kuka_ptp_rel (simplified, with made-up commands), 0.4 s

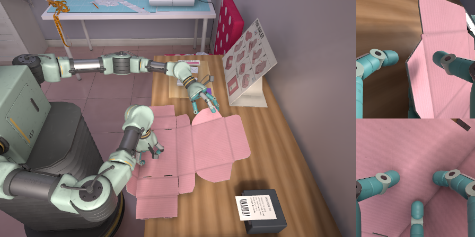R joints 89 20 -89 97 -128 109 44, 495 -50 808, 3 0 -100, -100 3 -3, 48, tips 0 -31 145, 26 18 147, -28 19 147. L joints 76 26 -69 48 -73 50 -89, 775 117 876, 54 -73 -42, -3 -51 86, 51, tips 0 33 147, 29 -17 146, -29 -18 147. Torso joints 224. Base. Camera 581 -545 1586, 5 66 -75, 100 -6 1

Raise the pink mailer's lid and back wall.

R: PTP_REL {A1 0.00, A2 0.00, A3 -0.01, A4 -0.06, A5 0.02, A6 -0.01, A7 -0.05}
R: GRIP(49.7)
R: SET_thumb({thumb_x 0.0, thumb_y -1.0, thumb_z 0.1})
R: SET_index({index_x 2.2, index_y -1.3, index_z -0.7})
R: SET_middle({middle_x -0.4, middle_y -1.2, middle_z -0.2})
L: PTP_REL {A1 2.55, A2 5.61, A3 -0.44, A4 12.45, A5 -2.78, A6 2.14, A7 -10.31}
L: GRIP(49.3)
L: SET_middle({middle_x 0.6, middle_y 1.7, middle_z 0.1})
